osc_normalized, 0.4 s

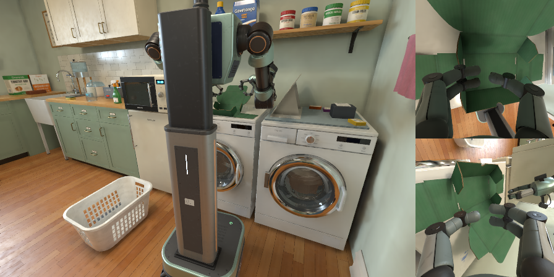R 569 -83 1026, 16 76 -63, 13 62 78, 13, tips 0 -16 130, 12 15 131, -12 14 130. L 646 119 983, 27 -32 -91, -28 -93 24, 12, tips 0 15 130, 12 -14 130, -12 -14 130. Base. Camera -799 -339 1195, 88 34 -35, 35 -94 -3

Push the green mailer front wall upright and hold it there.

[0.013, -0.034, -0.202, 0.171, 0.635, -0.445, 0.79, 0.000, 0.000, 0.000, 0.000, 0.000, 0.000, 0.000, 0.000, 0.000, -0.051, -0.194, -0.450, 0.000, 0.000, 0.000, 0.80, 0.000, 0.000, 0.000, 0.000, 0.000, 0.000, 0.000, 0.000, 0.000, 0.000, 0.000, 0.000]
